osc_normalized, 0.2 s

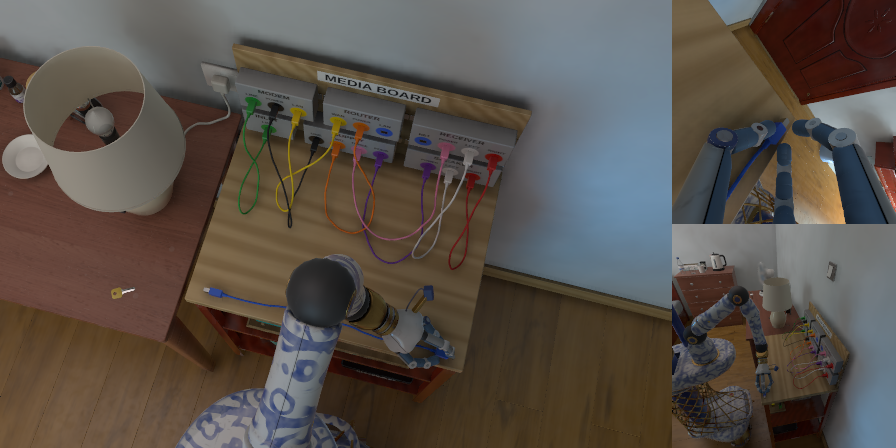R 354 -281 810, -17 -76 -63, -92 -11 38, 24, tips 0 -19 147, 17 10 147, -17 10 146. Base. Camera 92 -105 2248, 33 4 -94, 12 -99 0

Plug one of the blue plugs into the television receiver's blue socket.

[0.002, -0.008, -0.047, 0.000, 0.000, 0.000, 0.67, 0.000, 0.000, 0.000, 0.000, 0.000, 0.000, 0.000, 0.000, 0.000, 0.000, 0.000, 0.000]
